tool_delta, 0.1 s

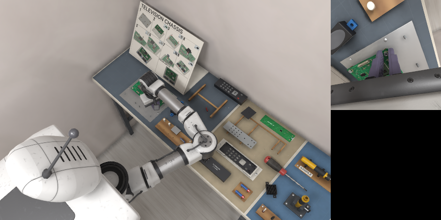R -174 1253 723, 0 100 0, -88 0 -47, 12. Base. Camera 1282, -9 87 49, 99 10 0

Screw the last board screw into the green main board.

R500500500500500500488
